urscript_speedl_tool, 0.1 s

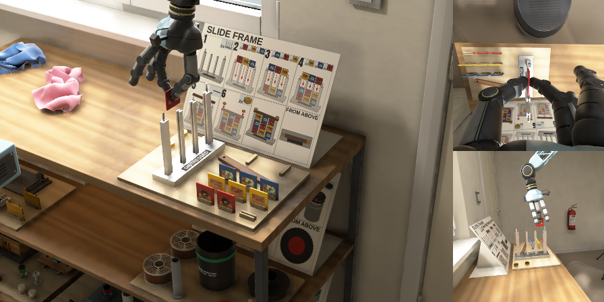R -155 818 1595, -18 98 -11, -80 -8 60, 0, tips 0 -12 175, 30 96 176, 0 9 177, -30 95 176. Camera 1075, -2 53 85, 100 3 0

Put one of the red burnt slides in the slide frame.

speedl(in_tool([-0.010, 0.003, 0.035, 0.00, 0.00, 0.00]), a=5)
rq_move(255)
set_thumb([0.000, 0.000, 0.000])
set_index([0.000, 0.000, 0.000])
set_middle([0.000, 0.000, 0.000])
set_ring([0.000, 0.000, 0.000])
